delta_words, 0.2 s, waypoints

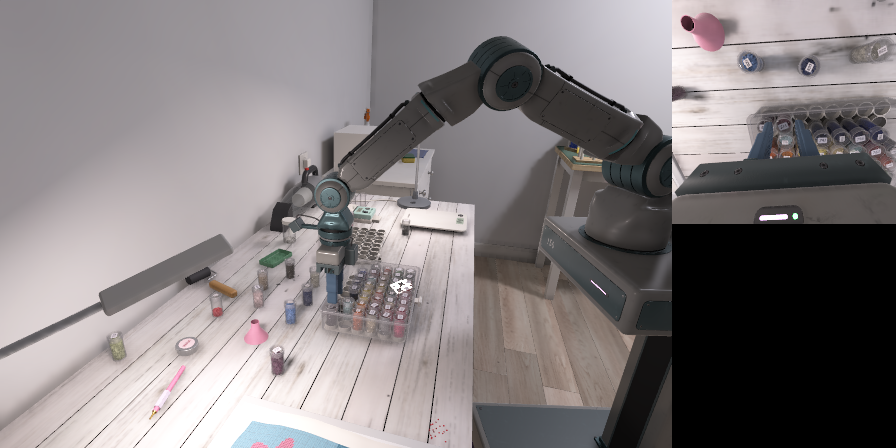R -2 458 742, 0 100 -2, 27 2 96, 31. Base. Camera 1276, 0 37 93, 100 0 0

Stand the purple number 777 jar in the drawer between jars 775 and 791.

R right 2 up 24 away 2 tipaway 0
